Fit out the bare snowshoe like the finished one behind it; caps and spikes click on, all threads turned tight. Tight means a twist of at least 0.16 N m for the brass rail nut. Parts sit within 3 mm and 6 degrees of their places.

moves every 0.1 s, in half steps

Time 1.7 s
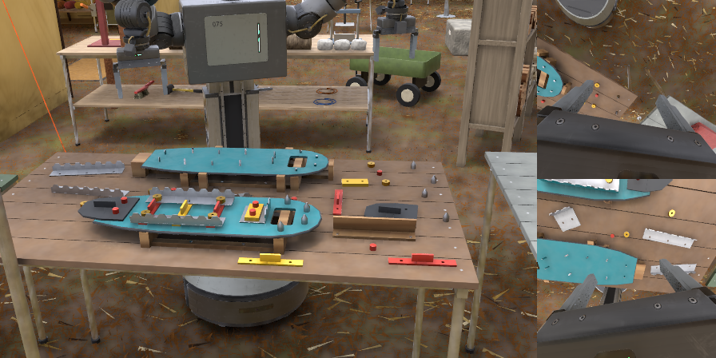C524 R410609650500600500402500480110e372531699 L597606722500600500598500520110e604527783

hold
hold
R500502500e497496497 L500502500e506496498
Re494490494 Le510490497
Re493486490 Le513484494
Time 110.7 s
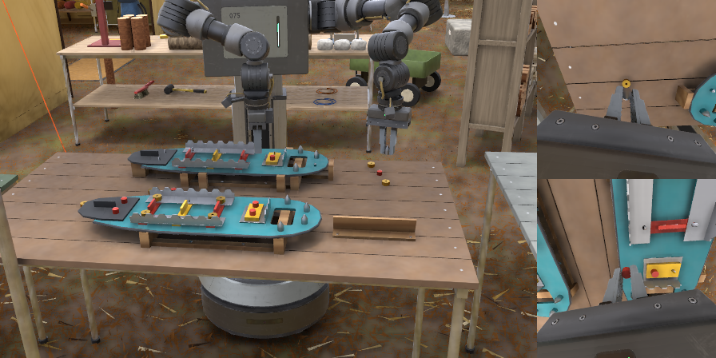C524 R486653649500600500498500600015e436559672 L576653639500600499408500540014e607560688

R384496537 L386492538500482500500
R370496541 L373494543502482499500
R367496542 L371496543502480499500e442496464
R368496542 L375496542501480502500e432494463
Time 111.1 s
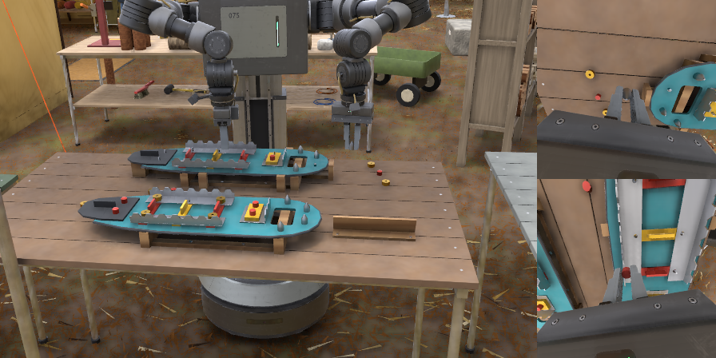C524 R460652657500600500498500600015e410557672 L552652648501600500404501528014e598560682

R367498542 L384496539501480502500
R368498542 L398500535500484500500
R368496542e379488547 L417506529500486500500
R372496541 L438512522500490500500e454498481
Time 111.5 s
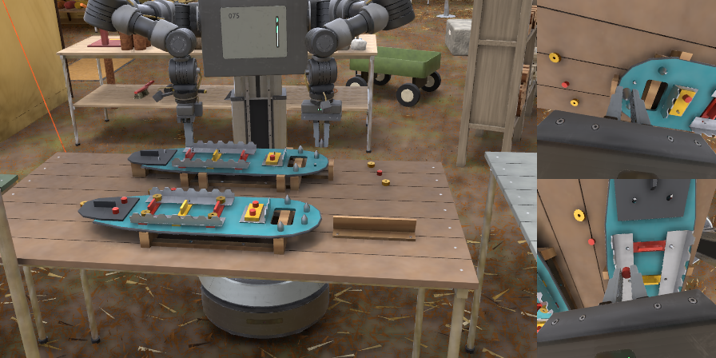C524 R434651666500600500498500600015e384555679 L532652654501600500401501517014e585560676

R382498539 L464514512501494502500e469494489
R398500535 L487514504e484496495
R417506529 L498510501e493500498
R437512520 L502506499
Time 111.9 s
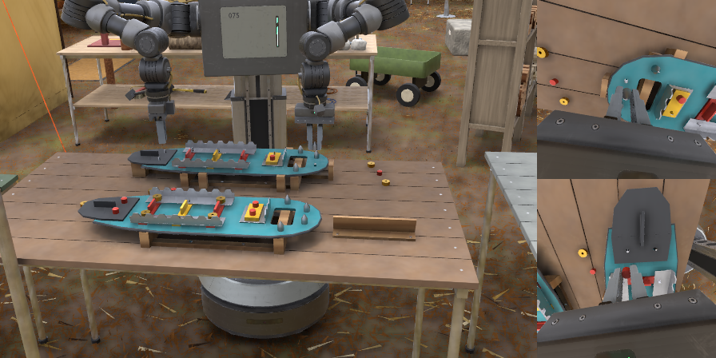C524 R414652672500600500498500600015e365555691 L529655655500600500401500516014e581560674

R464514512 L502502499
R483516505
R496510501
R500506500
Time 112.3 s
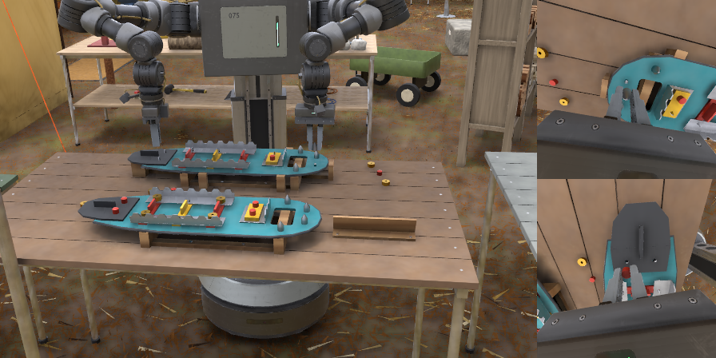C524 R411655673500600500498500600015e361557693 L529655655500600500401500516014e581560674

R502502499
hold
hold
R500510500 L500510500
R501520502 L500522500
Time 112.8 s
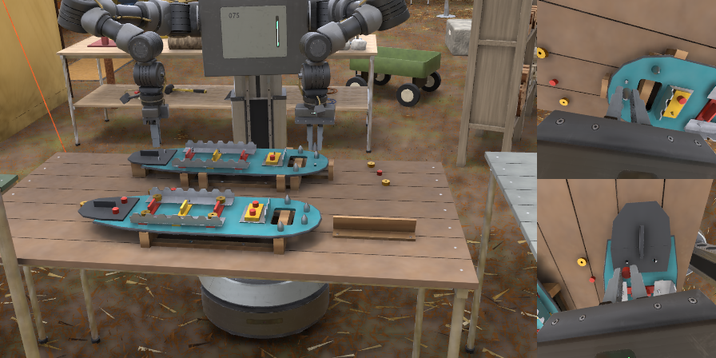C524 R411655673500600500498500600015e361558693 L529655655500600500401500516014e581560674

R503530501 L500536500
R502536499 L500542500
R500536500 L500540500
R500530500 L500534500
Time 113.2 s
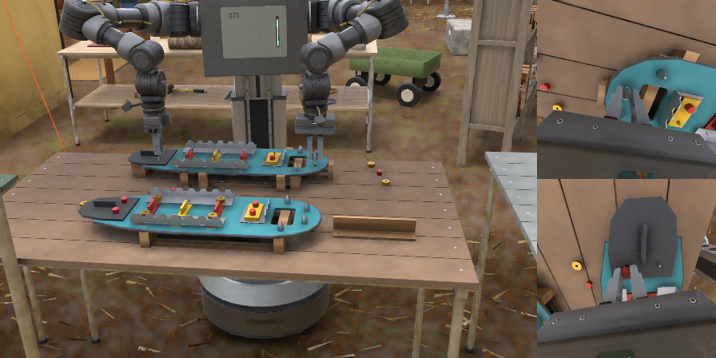C524 R411662673500600500498500600015e361563691 L529663655500600500401500516014e580566673

R501524502 L500526500
R501518502 L501518502
R500510500 L501510502
R499504498500500500510 L500506500500500500510
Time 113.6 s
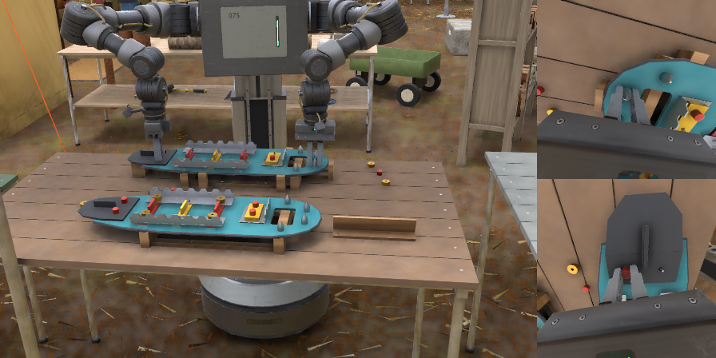C524 R411666674500600500498500600015e362566691 L529667655500600500401500516014e580569673

R500502500500500500509
hold
hold
R500496500 L500496500
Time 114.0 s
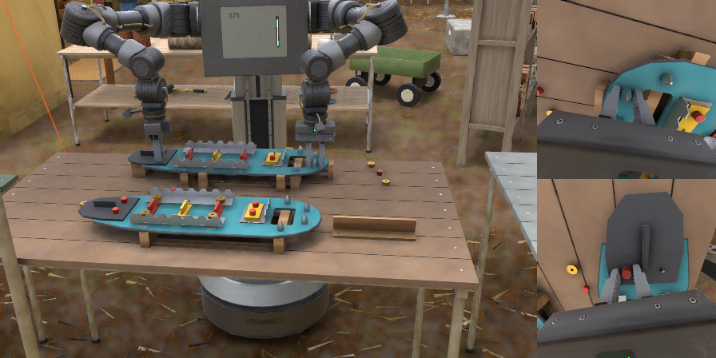C524 R411666674500600500498500600024e362566691 L529668655500600500401500516024e580569673

R500486500 L501480502
R500476500 L501466502
R500476500 L500464500
R501482502500500500476 L500472500500500500475
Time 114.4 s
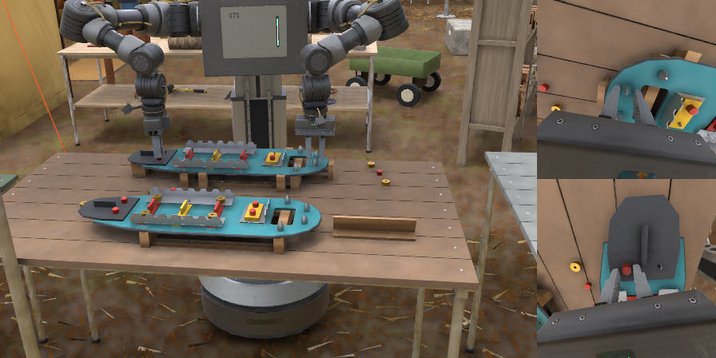C524 R411663674500600500498500600024e361564691 L529663655500600500401500516024e580565673

L500484500
hold
hold
hold
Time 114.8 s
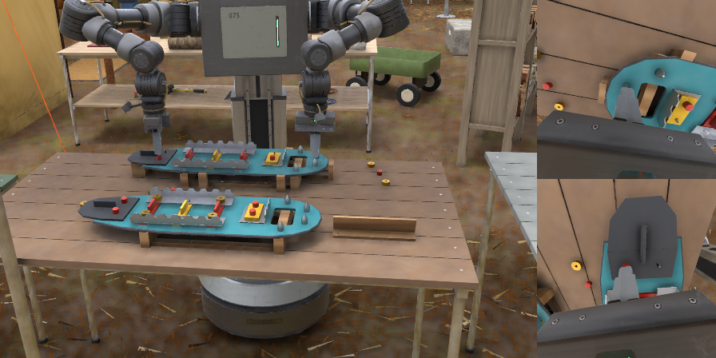C524 R411662674500600500498500600000e361563691 L529661655500600500401500516000e581564674

hold
L500502500
R500508500 L500508500
R500516500 L500516500
R500518500 L500518500
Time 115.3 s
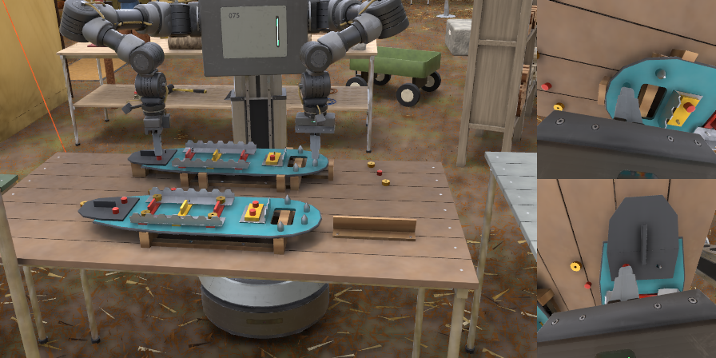C524 R411663674500600500498500600000e361564691 L529662655500600500401500516000e580565673

R500514500 L500518500
R500520500 L500522500
R500526500 L500528500
R499528498 L502530499
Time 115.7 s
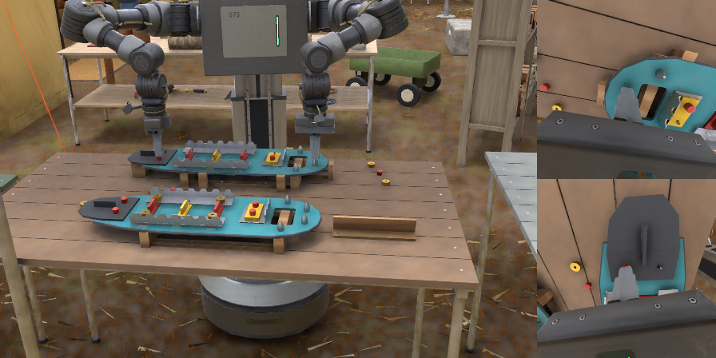C524 R411663674500600499498501600000e362565691 L529662655500600499401500516000e580566673

R499530498 L502530499
hold
R499528498
R499516498 L500520500e493502498
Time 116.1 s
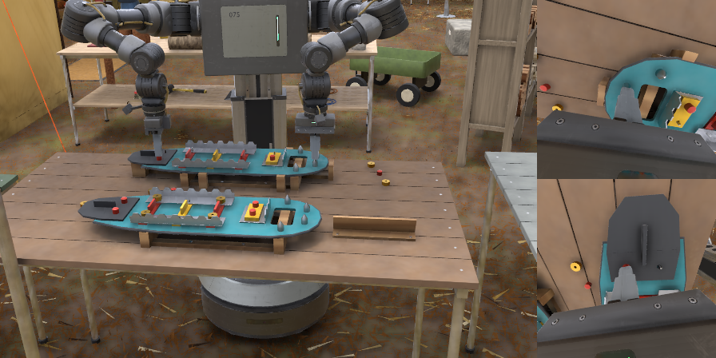C524 R411663674500600499498501600000e362565691 L529662655500600498401500516000e580566673

R499498496 L502504499e498494501
R500464485 L509474503e511476507
R500432466500500500538 L523444514502500499538e526456517
R500426433e515446500 L554432531
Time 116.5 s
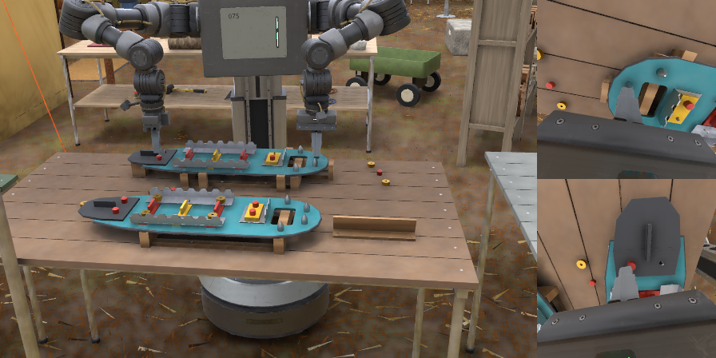C524 R411657670500600500498500600000e361560692 L531658655500600500401500516000e582561675

R496452403e532466483 L585450551
R495488380e548494466 L604476557
R497520379e554516458 L610494555
R497550411500500500500e543534463 L609502558
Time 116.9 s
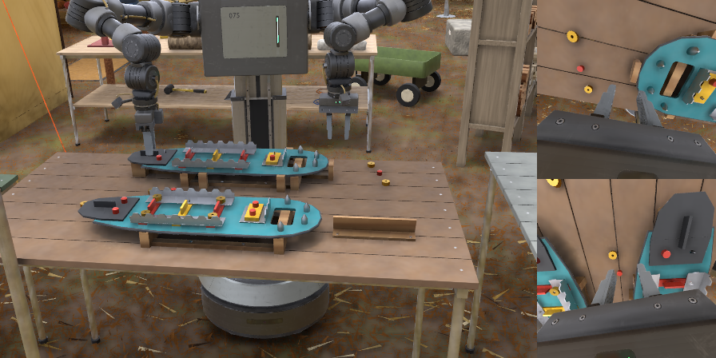C524 R410653649500600500498500600038e370557687 L550651666500600499401500516038e601556685

R496566449e533544471 L607504560
R496560482 L602516562
R499540496 L593532554
R500520500 L564552536
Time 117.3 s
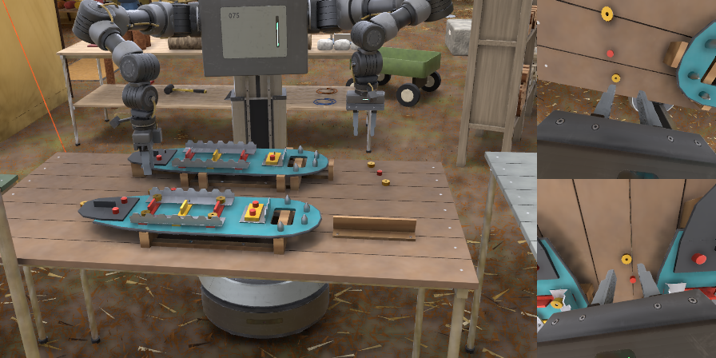C524 R410663643500600500498500600038e374564682 L570654678500600500401500516038e620560700

L535562518
R500504500 L512552505
L503534501
L498516501
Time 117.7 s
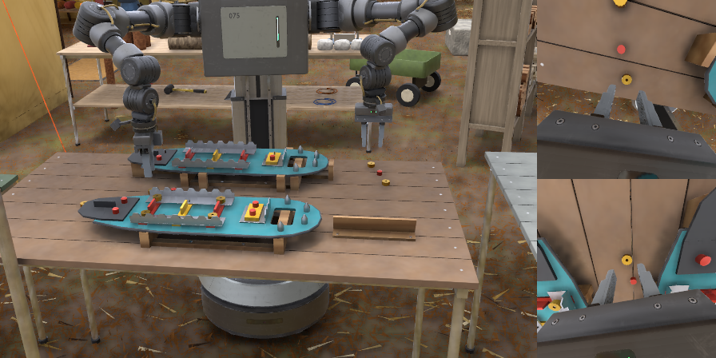C524 R410665642500600500498500600038e374565682 L575664680500600500401500516038e624567702

hold
hold
hold
L500500500
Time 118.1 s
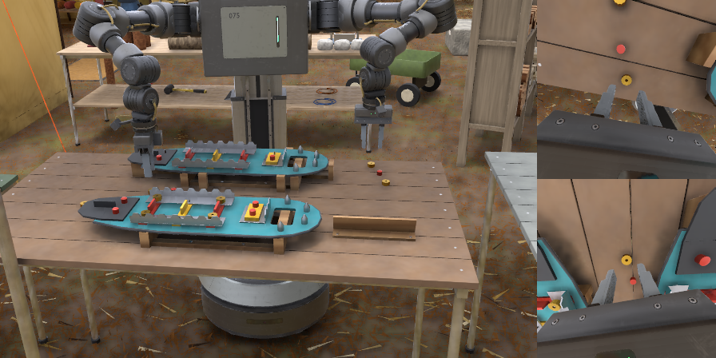C524 R410665642500600500498500600038e374565682 L575665680500600500401500516038e624567702

R500504500 L500506500
R500514500 L500514500
R503528501 L500528500
R503546501 L499544498
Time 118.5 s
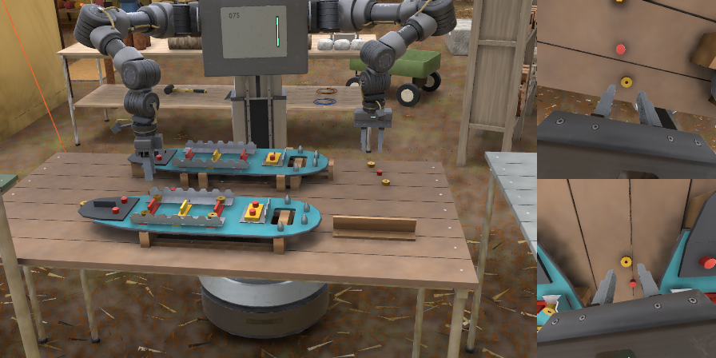C524 R410668643500600500498500600038e374567682 L575668680500600500401500516038e623569702

R502554499 L499554498
R500556500 L500556500e495530491
R500544500 L500546500e496522493
R500532500 L501532502
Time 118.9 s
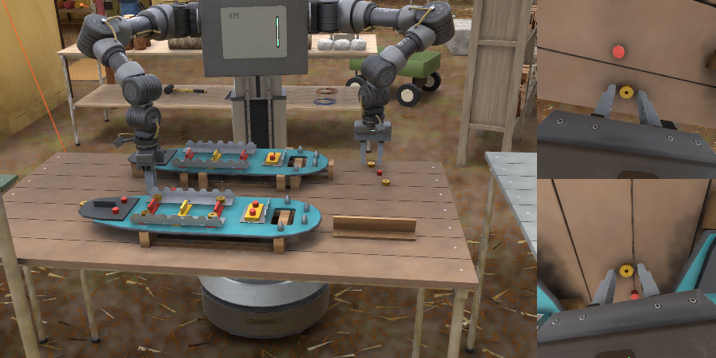C524 R410678642500600500498500600038e376574680 L575679680500600500401500516038e622575699

R501518502 L500516500
L500508500
R500502500500500500462 L500502500500500500462
hold
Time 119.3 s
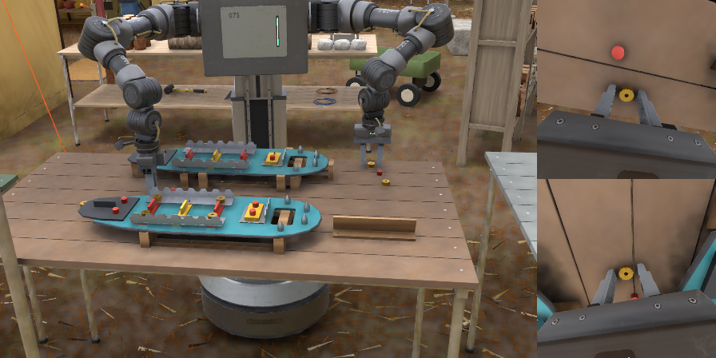C524 R410680642500600500498500600038e376575680 L575680680500600500401500516031e621577699

hold
hold
hold
hold
R500498500 L500492500
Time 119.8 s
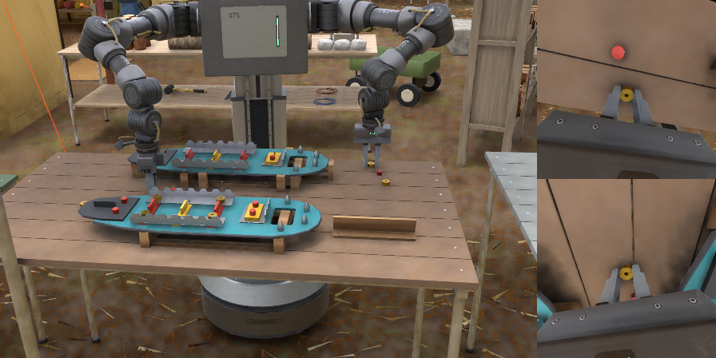C524 R410680642500600500498500600021e377575680 L575680680500600500401500516022e621577699

R500492500 L500478500
R500478500 L500452500
R498464501 L500420500
R498448501 L490396501500492500500
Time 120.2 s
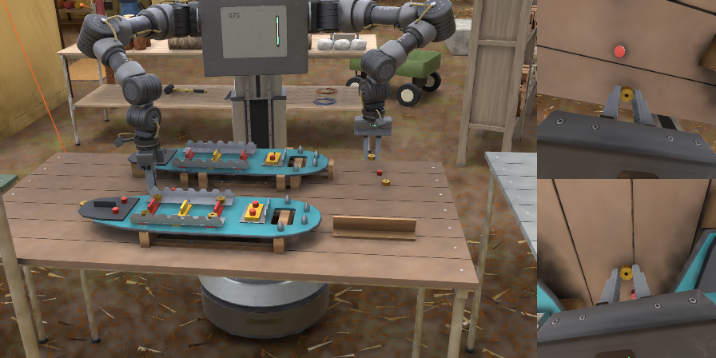C524 R410676642500600500498500600021e376573681 L575671679500600500401500516022e623571701

R501432502 L473382502500480500500e493422504
R503420503500498500500 L446400502502460499500
R506414506500494500500 L416434501502436499500
R513422515500482500500 L394470502502418499500
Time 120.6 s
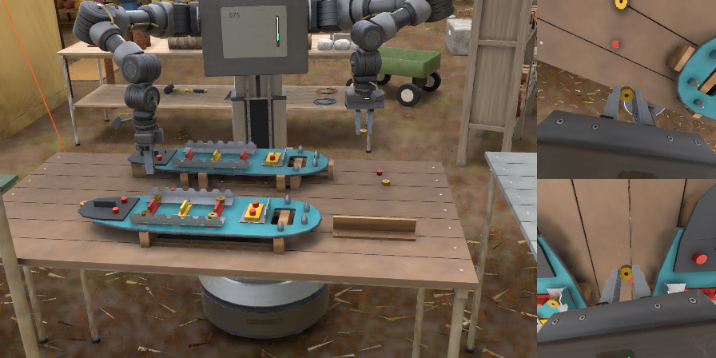C524 R411661643500600499496501600021e374563683 L565652680500600500401500490022e618558698

R526434529502466499500 L385492503500412500500
R539454542502452499500 L385500503500410500500e396486424
R544474551500446500500 L388500504500410500500e390486432
R547490554500444500500e516476497 L385498503500410500500e386488440
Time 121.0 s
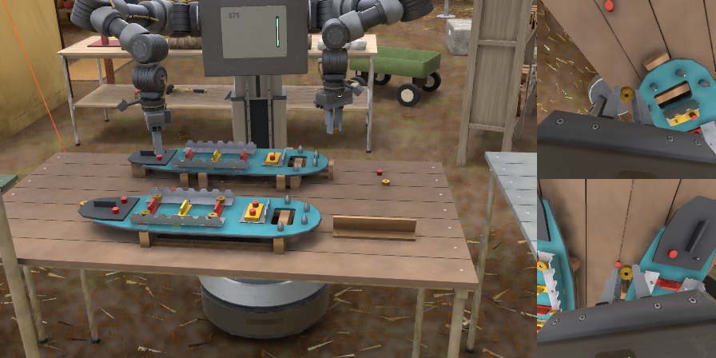C524 R417651651500600500467500595021e374555685 L543651681501600500425500434022e597555682

R546498553500444500500 L385500503501410502500e389496449
R542500547502448499500 L387500502501410502500
R541502544502452499500 L385500503500410500500
R536504539500458500500 L388500504500410500500
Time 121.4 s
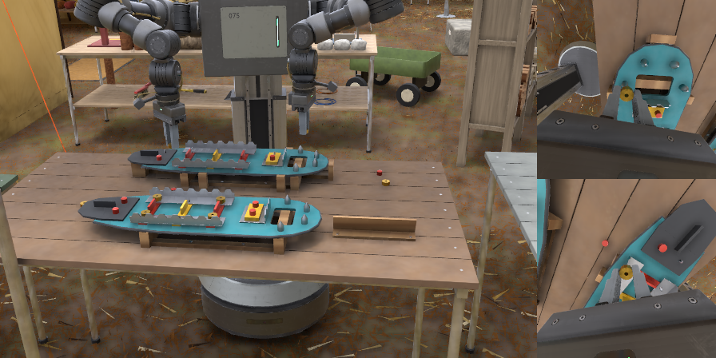C524 R426651660500600500436500577021e377552683 L520651681500600500476500403022e574555673

R530506535500464500500 L385500503498410501500
R523510526500472500500 L387500502498410501500
R516514518502480499500 L388500504500412500500e391506493
R509514510500488500500 L394500502500416500500e397506499
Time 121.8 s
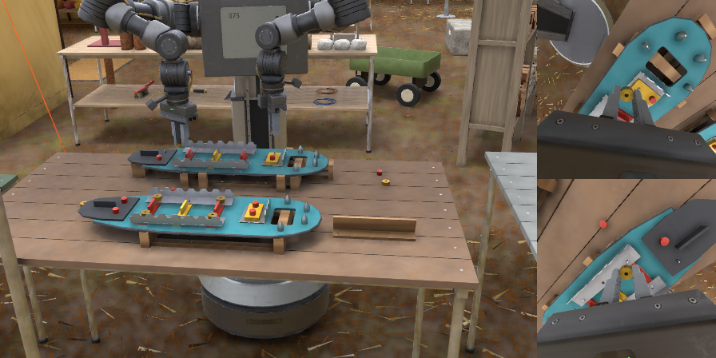C524 R431653666500600500421500562021e380553681 L497651682501600500537500407022e551557670

R503512503 L402500502500422500500
R501508502 L417504503498434501500
L434510502499446503500
L456516501499464503500
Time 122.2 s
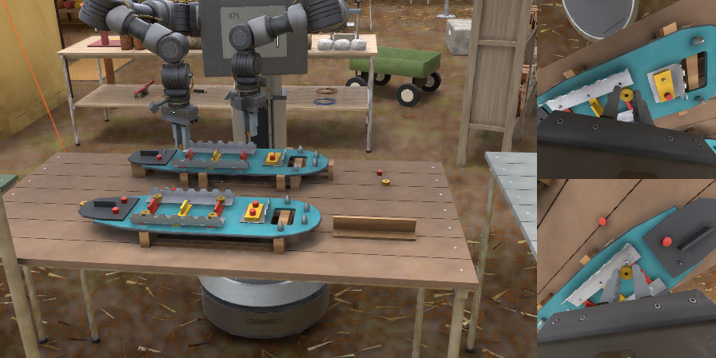C524 R431655666500600500420500560021e381554681 L480652683500600500575500434022e535560671

L479516500500482500500
L494514500500494500500
hold
L500504500
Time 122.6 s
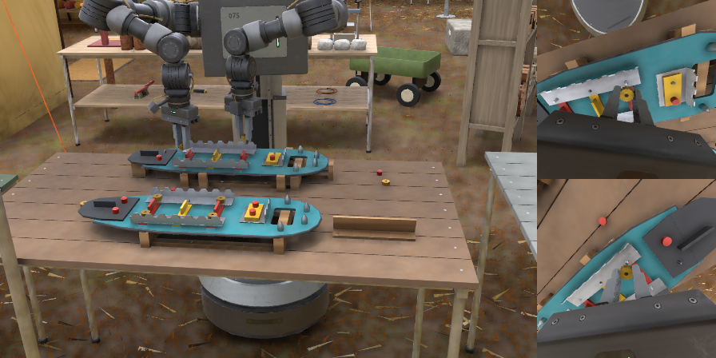C524 R432655666500600500420500560021e381554681 L477655682500600500580500440022e532563671

hold
hold
hold
R501514502 L500514500
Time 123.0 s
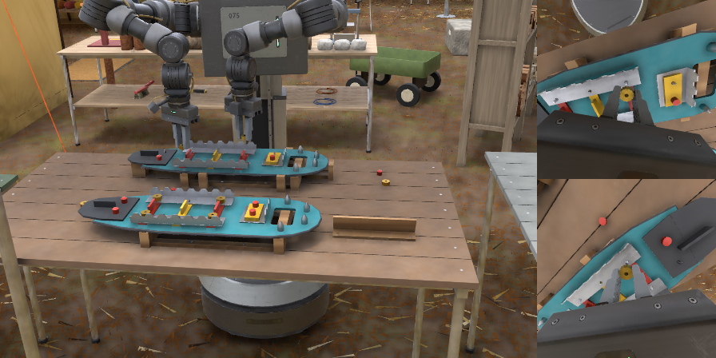C524 R432655666500600500420500560021e381554681 L477655682500600500580500440022e532563671

R503528503 L500528500
R503538503 L500538500
R501538502 L500538500
R499534503 L500534500
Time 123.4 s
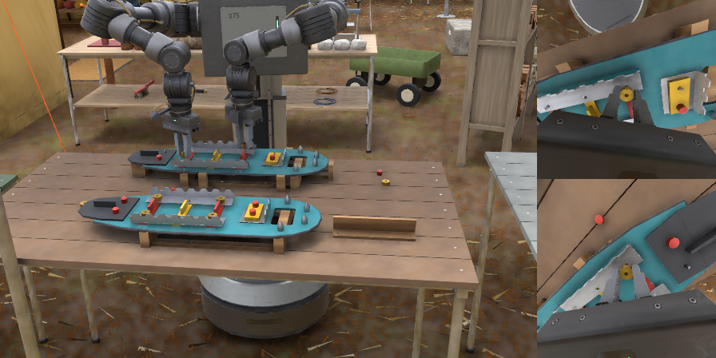C524 R432662667500600500420500560021e382559679 L477663682500600500580500440022e531568671

R501526502500508500500 L498526501500508500500
R502514499500548500500 L501516502500548500500e490496503
R502504499500594500500 L501506502500594500500e492478502
R502504499500622500500 L500504500500620500500
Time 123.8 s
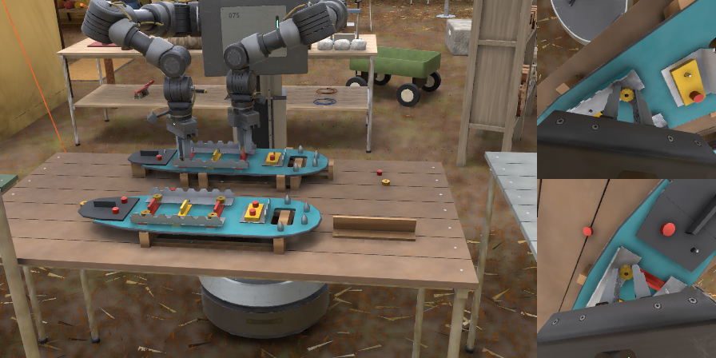C524 R432665667500600500451500587021e382563679 L477665683500600500549500413022e529568671

R501504497500628500500 L500504500500628500500
R501504497499630498500e494514502 L501504502500630500500e489476506
R499504498499630498500 L500504500500632500500
R499504498500630500500 L500504500500630500500e486470509
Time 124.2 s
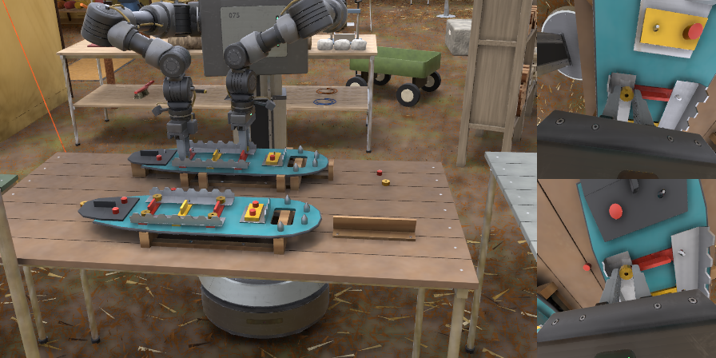C524 R432665666500600500536500593021e380565679 L477665683500600500464500407022e527563672

R499504498500630500500 L500504500500630500500
R499504498500630500500 L500504500500630500500
R499504498500630500500e494512502 L502504499500630500500e486474509
R499504498500630500500 L502504499500630500500e493488504
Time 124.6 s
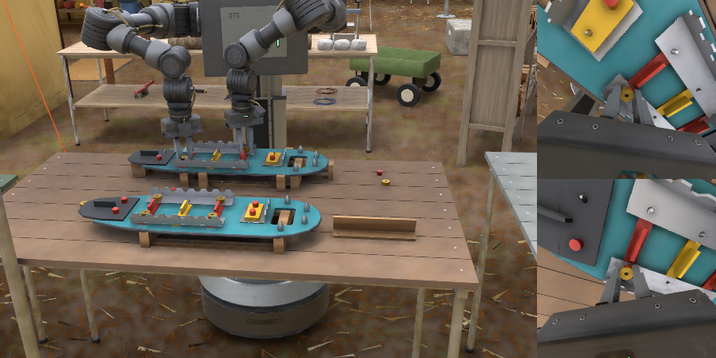C524 R432665666500600500595500531021e379568679 L477665683500600499405500469022e525558674

R498504501500630500500 L502504499500630500500
R498504501500628500500 L502504499502628499500e505508496
R498504501500628500500 L502504499500628500500
R498504501500630500500 L502504499500628500500e500502500
